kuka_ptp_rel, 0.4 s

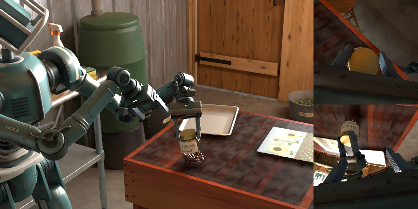R joints 70 -15 -54 77 -129 85 149, 460 234 208, 25 57 -79, -91 -15 -39, 90. L joints 38 31 0 87 -116 97 -45, 567 292 120, 40 -55 -74, -83 -56 -4, 63. Torso joints 474. Camera 1330 -1073 903, -50 77 -39, 84 54 -3

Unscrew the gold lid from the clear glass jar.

R: PTP_REL {A1 -0.01, A2 0.03, A3 0.00, A4 0.15, A5 -0.02, A6 0.06, A7 0.08}
L: PTP_REL {A1 10.03, A2 -1.34, A3 -3.62, A4 -16.13, A5 -0.49, A6 3.52, A7 4.56}
L: GRIP(52.6)
